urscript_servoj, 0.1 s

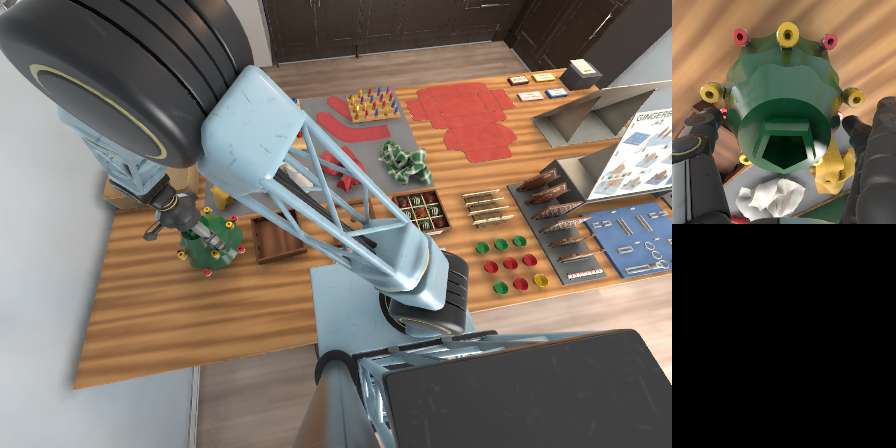R joints -64 37 -5 104 6 38 8, 389 580 930, 1 2 -100, 67 74 2, 147, tips 0 -87 177, 30 112 168, 0 84 179, -30 107 170. Torso joints 526. Base. Camera 1 194 1655, 43 -7 -90, -16 -99 0
servoj([-1.1244, 0.6510, -0.0951, 1.8113, 0.1054, 0.6593, 0.1358])
rq_move(8)
set_thumb([0.000, -0.087, 0.177])
set_index([0.030, 0.112, 0.168])
set_middle([0.000, 0.084, 0.179])
set_ring([-0.030, 0.107, 0.170])
set_torso([0.526])
set_base([0.000, 0.000, 0.0000])

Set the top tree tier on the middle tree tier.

rq_move(5)
set_thumb([0.000, -0.087, 0.176])
set_index([0.030, 0.121, 0.160])
set_middle([0.000, 0.086, 0.178])
set_ring([-0.030, 0.122, 0.159])
set_base([0.000, 0.000, 0.0001])
